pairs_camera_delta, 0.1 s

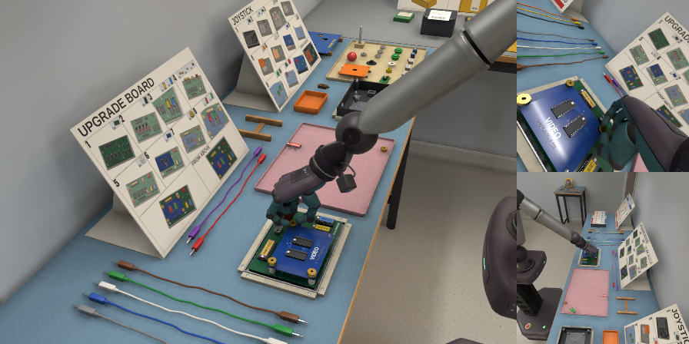R 68 109 1000, 3 82 57, -100 1 3, 4, tips 12 33 106, 18 60 108, 7 44 64, -10 40 58, -22 40 52. Base. Camera 693, -3 -82 -57

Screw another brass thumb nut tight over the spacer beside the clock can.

position x=+0 y=+0 z=+0 rotation rx=+0.0 ry=+0.1 rz=+0.0 grip=+8 thumb thumb_x=+2 thumb_y=-7 thumb_z=+0 index index_x=-1 index_y=+8 index_z=-1 middle middle_x=+0 middle_y=-1 middle_z=+4 ring ring_x=+0 ring_y=+0 ring_z=+2 little little_x=+0 little_y=+0 little_z=+2 | base forward=+0 left=+0 turn_left=+0.0
